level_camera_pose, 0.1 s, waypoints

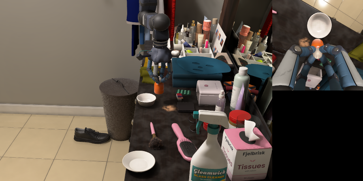R 100 601 1304, 0 100 0, 40 0 92, 18, tips 0 -17 146, 17 0 146, 0 17 146, -17 -1 146. Base. Camera 720, 0 45 89, 100 0 0
R525650576500600500540500592018t500500500i500500500m500500500r500500500 B500500500

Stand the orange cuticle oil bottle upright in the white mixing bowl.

R525650576500600500539500592003t500512494i483498491m500483491r517501491 B500499493
